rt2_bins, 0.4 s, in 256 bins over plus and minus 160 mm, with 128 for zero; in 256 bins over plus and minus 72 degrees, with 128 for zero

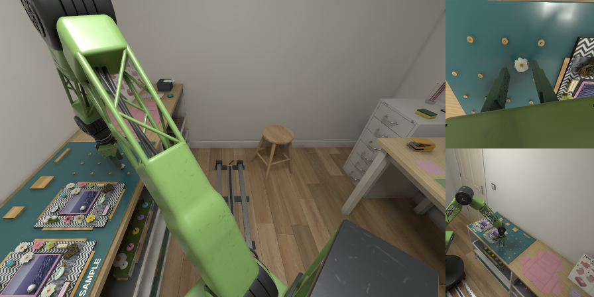R 801 -32 51, 1 -11 -99, -86 51 -6, 42. Base. Camera -2 131 671, 52 -58 -63, -74 -67 0

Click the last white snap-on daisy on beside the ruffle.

0 128 128 128 137 129 104 152 128 128 128
